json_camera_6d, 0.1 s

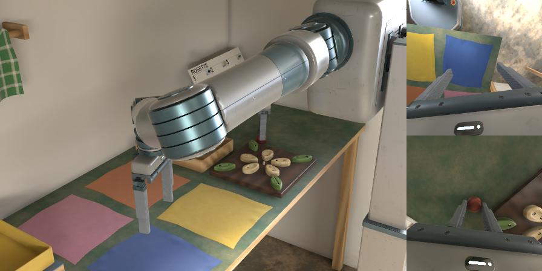R 240 -3 2005, 2 90 43, 1 43 -90, 40. L -112 184 1181, 2 90 43, -33 41 -85, 128. Base. Camera 890, -2 -90 -43
{"right": {"position": [0.240, -0.003, 2.005], "rotation": [1.000, -0.019, -0.003, 0.005, 0.430, -0.903], "gripper": 0.040}, "left": {"position": [-0.112, 0.184, 1.181], "rotation": [0.944, 0.122, -0.305, -0.328, 0.412, -0.850], "gripper": 0.128}, "base": [0.000, 0.000, 0.000]}

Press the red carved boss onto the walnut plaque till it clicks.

{"right": {"position": [0.241, -0.002, 2.005], "rotation": [1.000, -0.017, -0.002, 0.005, 0.430, -0.903], "gripper": 0.031}, "left": {"position": [-0.112, 0.184, 1.181], "rotation": [0.944, 0.122, -0.305, -0.328, 0.412, -0.850], "gripper": 0.128}, "base": [0.000, 0.000, 0.000]}
